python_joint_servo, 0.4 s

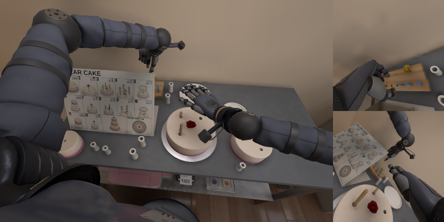R joints 77 29 -100 115 20 -39 66, 478 83 194, 23 31 -92, 56 73 38, 29, tips 55 104 74, 27 143 97, 4 154 102, -18 145 98, -40 123 85. L joints 98 38 -119 75 63 -77 85, 645 372 191, -17 17 -97, -71 -71 0, 20, tips 15 -22 124, 15 -71 125, 7 -44 74, -10 -40 66, -22 -39 60. Torso joints 691. Base. Head 25 53. Camera 118 32 665, 55 26 -80, 42 -91 0
right.servo_j([1.337, 0.504, -1.737, 2.006, 0.350, -0.686, 1.146])
right.gripper.move(0.029)
right.move_thumb(0.055, 0.104, 0.074)
right.move_index(0.027, 0.143, 0.097)
right.move_middle(0.004, 0.154, 0.102)
right.move_ring(-0.018, 0.145, 0.098)
right.move_little(-0.040, 0.123, 0.085)
left.servo_j([1.714, 0.669, -2.073, 1.309, 1.099, -1.347, 1.482])
left.gripper.move(0.020)
left.move_thumb(0.015, -0.022, 0.124)
left.move_index(0.015, -0.071, 0.125)
left.move_middle(0.007, -0.044, 0.074)
left.move_ring(-0.010, -0.040, 0.066)
left.move_little(-0.022, -0.039, 0.060)
torso.move(0.691)
base.move(0.000, 0.000, 0.000)
head.move(0.437, 0.923)

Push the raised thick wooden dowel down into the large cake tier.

right.servo_j([1.089, 0.338, -1.712, 1.862, 0.043, -0.667, 1.194])
right.gripper.move(0.030)
right.move_thumb(0.056, 0.104, 0.074)
right.move_index(0.026, 0.143, 0.097)
right.move_ring(-0.017, 0.145, 0.098)
left.servo_j([1.618, 0.685, -2.075, 1.028, 1.154, -1.316, 1.460])
left.move_thumb(0.015, -0.023, 0.124)
torso.move(0.690)
